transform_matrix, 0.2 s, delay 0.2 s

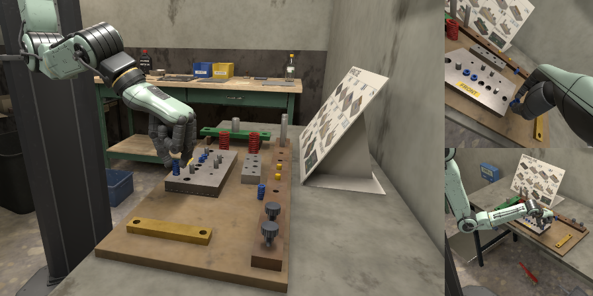R 510 254 97, 4 4 -100, 61 79 6, 2, tips 19 41 148, 21 70 150, 8 53 77, -13 50 68. Base. Camera 1065 107 321, -86 39 -33, 41 91 2
matrix: -0.793 0.608 0.041 0.510 0.610 0.791 0.044 0.254 -0.006 0.060 -0.998 0.097; gripper: 0.002; thumb: 0.019 0.041 0.148; index: 0.021 0.070 0.150; middle: 0.008 0.053 0.077; ring: -0.013 0.050 0.068
base: 0.000 0.000 0.000

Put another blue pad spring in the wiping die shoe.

matrix: -0.794 0.607 0.037 0.446 0.608 0.793 0.048 0.320 0.000 0.061 -0.998 0.105; gripper: 0.000; thumb: 0.020 0.049 0.145; index: 0.023 0.062 0.147; middle: 0.008 0.054 0.076; ring: -0.013 0.051 0.067
